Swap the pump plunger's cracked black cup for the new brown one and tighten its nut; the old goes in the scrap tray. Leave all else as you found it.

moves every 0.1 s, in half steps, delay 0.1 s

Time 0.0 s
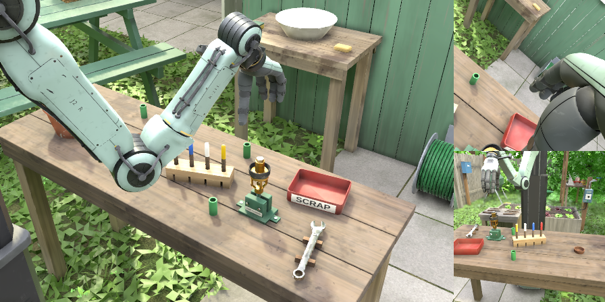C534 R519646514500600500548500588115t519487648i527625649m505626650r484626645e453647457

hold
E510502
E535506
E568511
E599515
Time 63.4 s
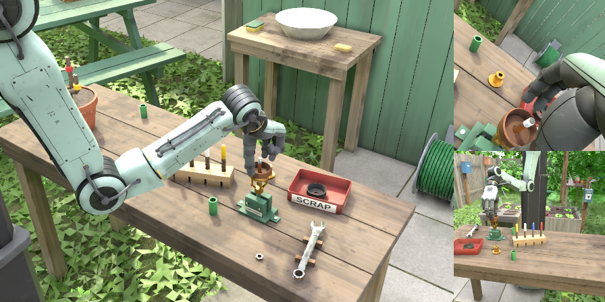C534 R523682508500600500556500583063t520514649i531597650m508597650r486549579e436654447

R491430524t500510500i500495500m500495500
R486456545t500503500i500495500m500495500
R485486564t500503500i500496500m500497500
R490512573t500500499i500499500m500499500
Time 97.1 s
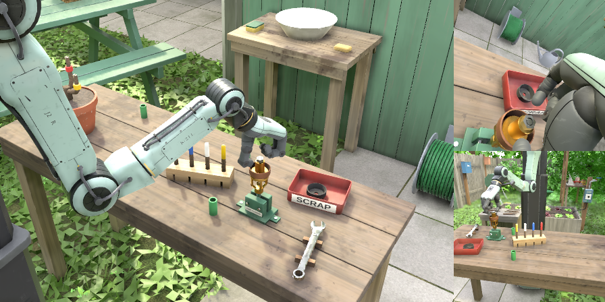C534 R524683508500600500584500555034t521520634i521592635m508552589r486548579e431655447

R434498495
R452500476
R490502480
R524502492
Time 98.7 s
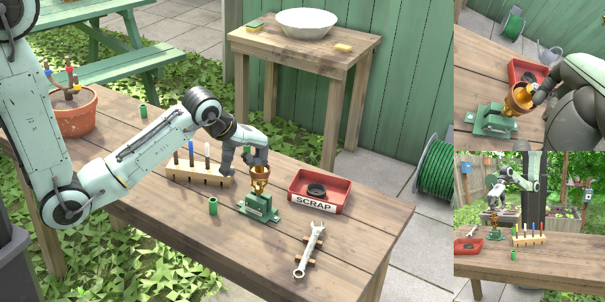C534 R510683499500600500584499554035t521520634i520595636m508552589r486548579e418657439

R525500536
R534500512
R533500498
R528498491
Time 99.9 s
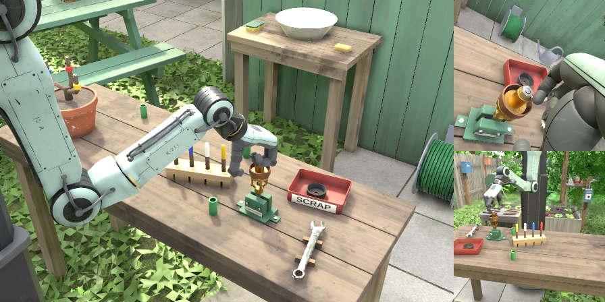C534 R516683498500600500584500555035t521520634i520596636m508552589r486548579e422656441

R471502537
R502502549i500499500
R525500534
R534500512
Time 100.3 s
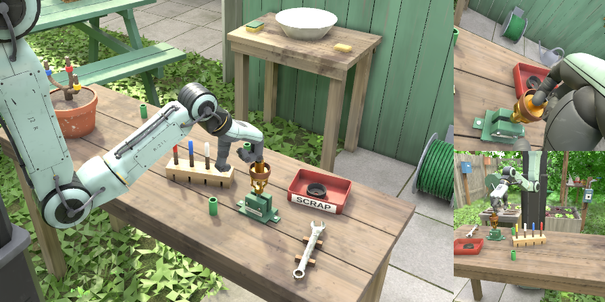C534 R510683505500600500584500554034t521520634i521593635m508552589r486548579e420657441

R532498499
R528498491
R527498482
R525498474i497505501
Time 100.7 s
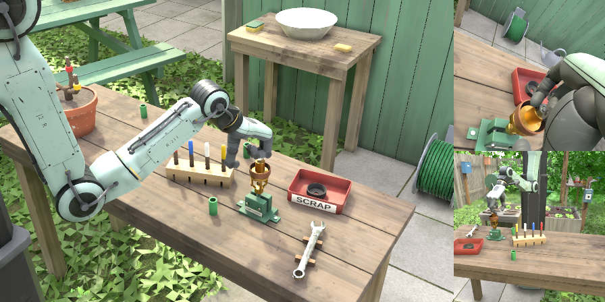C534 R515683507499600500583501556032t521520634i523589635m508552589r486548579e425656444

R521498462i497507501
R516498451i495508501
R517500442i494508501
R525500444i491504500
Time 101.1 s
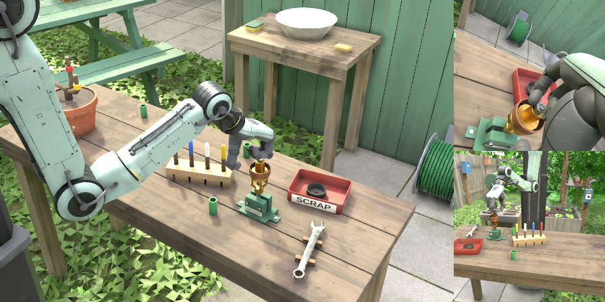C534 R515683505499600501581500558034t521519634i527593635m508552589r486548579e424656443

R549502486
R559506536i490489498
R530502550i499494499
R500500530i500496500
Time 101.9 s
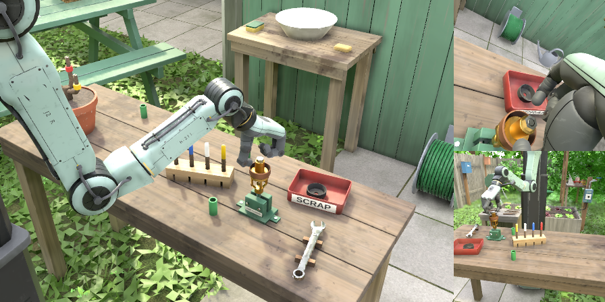C534 R523683508500600500584500555034t521520634i521593635m508552589r486548579e431655447

R441500514
R436498495
R452498473
R492500476
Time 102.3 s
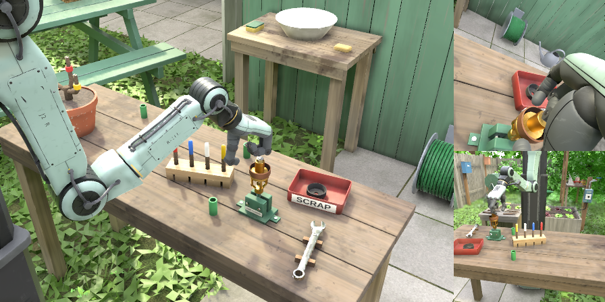C534 R513683509500600500584500555034t521520634i521593635m508552589r486548579e424656444

R526502491
R534502499
R532502496
R528502484i498507501
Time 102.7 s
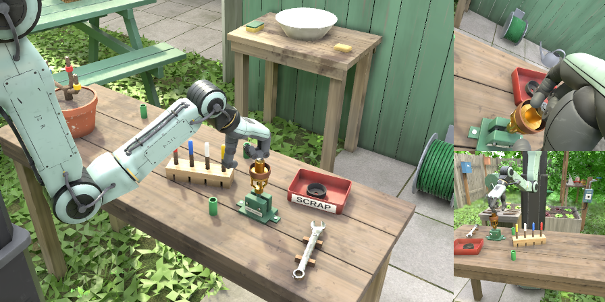C534 R514683507500600500583500555031t521520634i522587634m508552589r486548579e424656443

R526502471i498508502
R518504461i497508502
R512504456
R500504453i494503501
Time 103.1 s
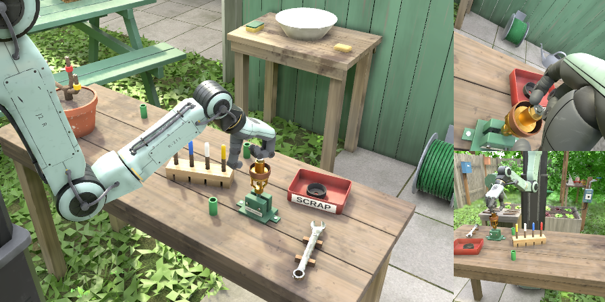C534 R517683506500600501582499557034t521519634i525594635m508552589r486548579e425656444

R490506453
R475508464i492493499
R454514489i495487499
R463512531i498485499
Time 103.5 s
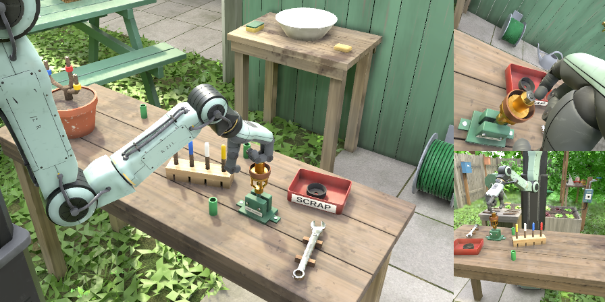C534 R515682499502600501583498556040t521520634i519605636m508552590r486548579e420656440

R492502559i498493499
R518500544i498496499
R534502512i499500500
R535500494i500502500
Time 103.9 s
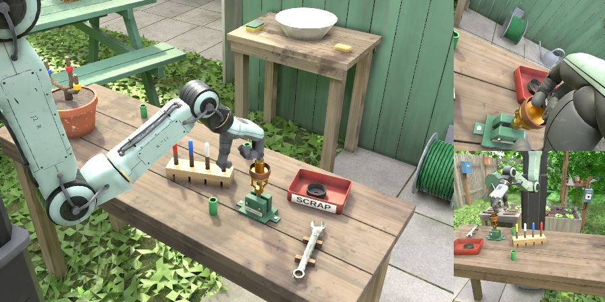C534 R511683507500600499584500555033t521520634i521590635m508552589r486548579e421656442

R528498491
R528498481i498506501
R526498471i497508501
R520500463i496508502
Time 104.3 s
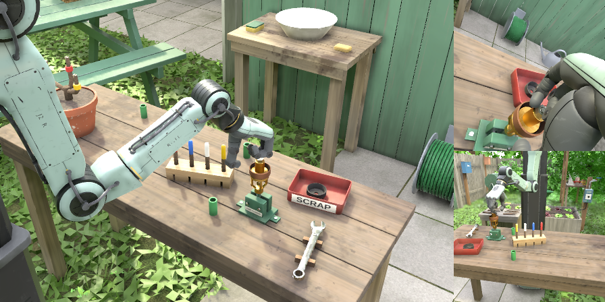C534 R516683507500600500583500556031t521520634i524588634m508552589r486548579e425656444

R515500454i494509502
R517502442i492509502
R525504444
R548506484i488502500
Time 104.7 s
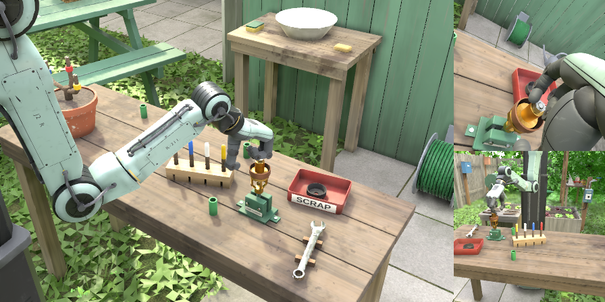C534 R515683504500600501581500559035t521519634i528596636m508552589r486548579e424656443

R569506526497516500500i487499500
R556506525i489500500
R514502519i499496499
R490498513i501495499
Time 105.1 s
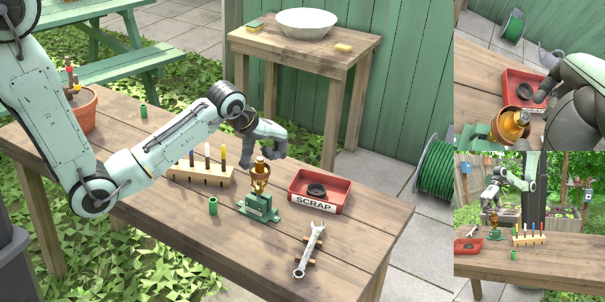C534 R526684506499600500584501555036t521520634i520598637m508552590r486548579e431655447

R486496508500500497500
hold
hold
R506502498
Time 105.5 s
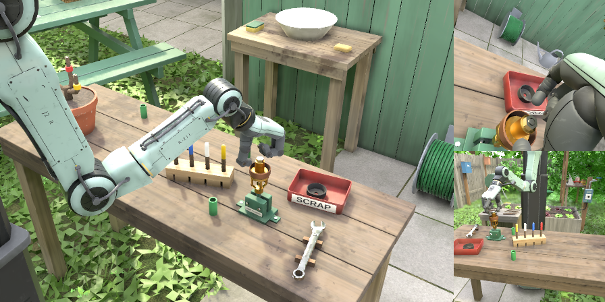C534 R523683508501600500584499555034t521520634i521593636m508552589r486548579e431655447

hold
R480498503
R448498511500498500500
R436500505
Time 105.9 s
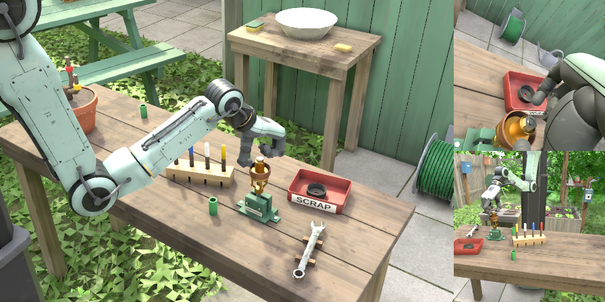C534 R522683509500600500584500555034t521520634i521593636m508552589r486548579e430655447

R447500482
R474500475
R508500487
R530500497
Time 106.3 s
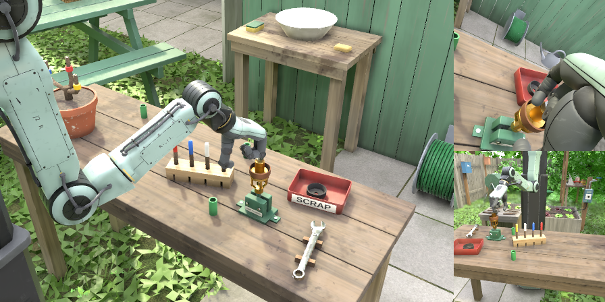C534 R511683507501600500583499556034t521520634i521593636m508552589r486548579e421656442

R534500499
R530500490
R526502478i498505501
R516504471i498503500
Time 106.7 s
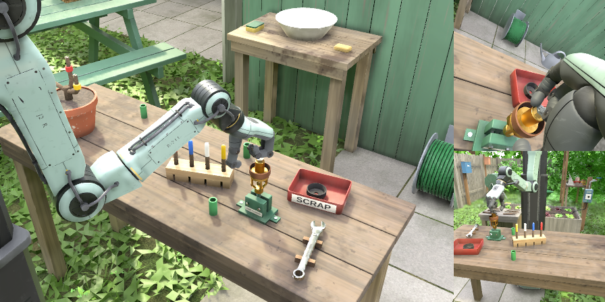C534 R517683507500600500583499556033t521520634i522592635m508552589r486548579e425656444

R503504470i498500500
R488500474
R479498478i499498500
R466500485i500496499
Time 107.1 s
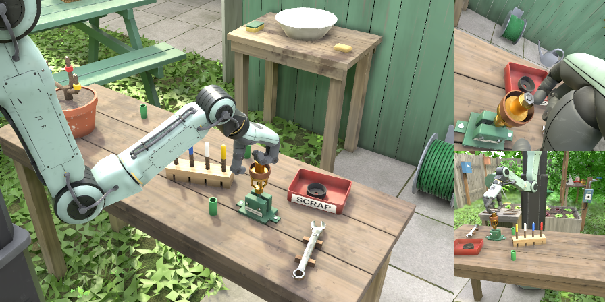C534 R518683500500600501583499556036t521520634i520597636m508552589r486548579e424656442

R452502499i500495499
R458502521
R485502546
R512500546
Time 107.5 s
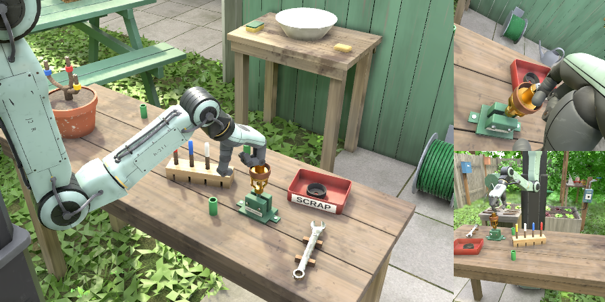C534 R510683500500600501583499555033t521520634i521592635m508552589r486548579e417657439

R531500524i500501500
R535500504
R529498496
R526498488
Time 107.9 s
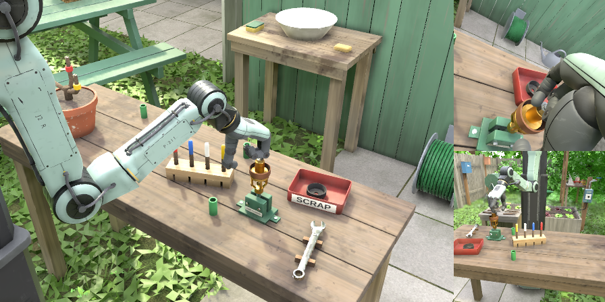C534 R514683507500600500583500556032t521520634i522589634m508552589r486548579e423656443

R524502479i498505501
R518504471i498502501
R503502468
R493498470500500500500i499498500
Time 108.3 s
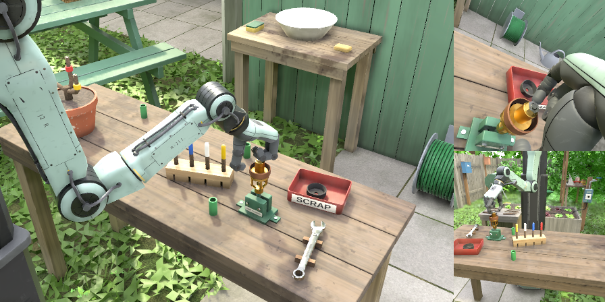C534 R519683503500600500583500556035t521520634i521595635m508552589r486548579e426656444

R494500472
R510502500
R534502552i500499500
R538500567
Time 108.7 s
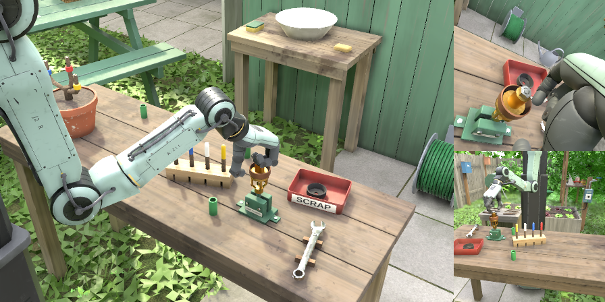C534 R520683501500600500583500556034t521520634i521594636m508552589r486548579e428655444

R519500538
hold
hold
hold
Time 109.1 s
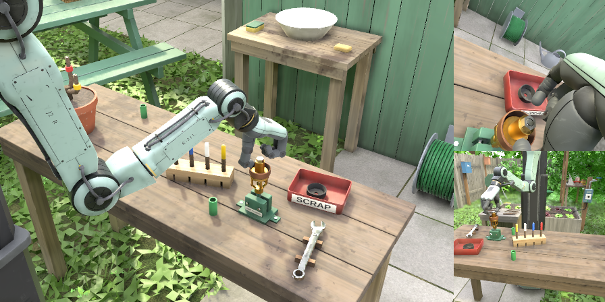C534 R524684508500600500583500556034t521520634i521593636m508552589r486548579e431655447

hold
R502488503
R501476502
R499480498
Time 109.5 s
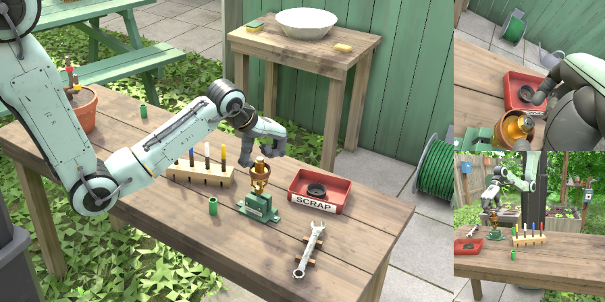C534 R524682508500600500583500556034t521520634i521593636m508552589r486548579e431655447

hold
hold
hold
hold
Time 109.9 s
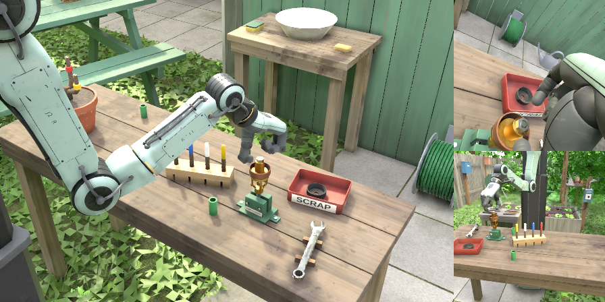C534 R524680508500600500583500556034t521520634i521593636m508552589r486548579e432655447

hold
R499498498
R497498500
hold
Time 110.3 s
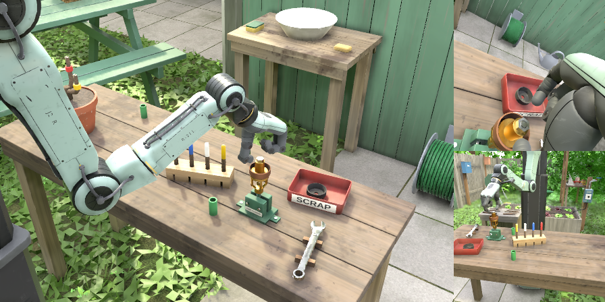C534 R524680508500600500583500556034t521520634i521593636m508552589r486548579e432655447

R500500500
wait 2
Rt500499501i500501501m500500501
Rt501494507i501508508m499501513
Rt503484513i504520514m498514538
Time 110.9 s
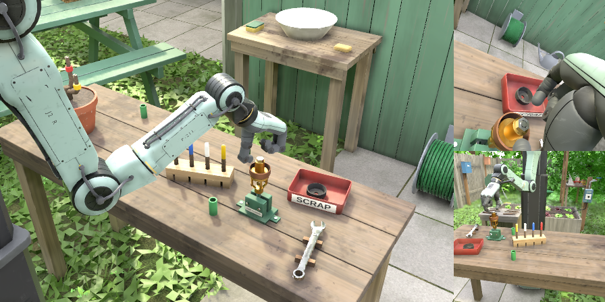C534 R524680508500600500583500556034t521519634i521593636m508552590r486548579e432655447

Rt500475512i504527511m499549554
Rt497475506i506521504m501563544
Rt501484501i507509500m502551519
Rt499495500i506503500m502530503
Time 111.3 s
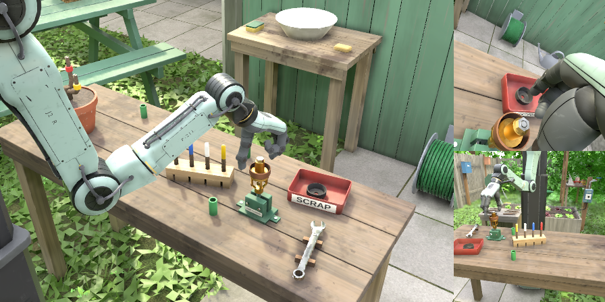C534 R524680508500600500583500556096t521494648i525623650m507595647r486548579e432655447

Rt499498500m501514500
hold
hold
R506498491500506500500t499504501i500497500m500496500
